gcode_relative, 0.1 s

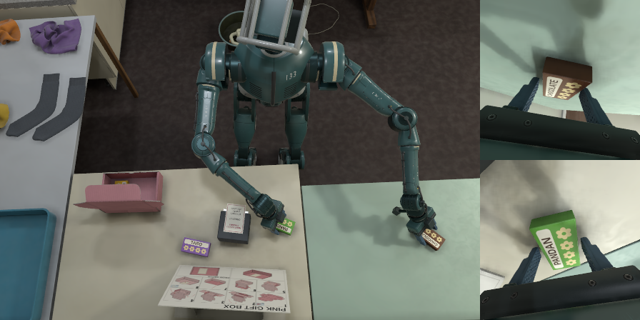R 576 39 22, 13 33 -93, -94 35 0, 70. L 604 617 23, 42 52 -74, -77 64 2, 70. Base. Camera 888 -28 1512, -36 -7 -93, -4 100 -5

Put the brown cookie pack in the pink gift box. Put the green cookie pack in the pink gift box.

T1 G91 G1 X0.9 Y-0.2 Z-0.7 A0.0 B0.0 C0.0 S66.7
T2 G91 G1 X0.2 Y0.3 Z0.3 A0.0 B0.0 C0.0 S66.9
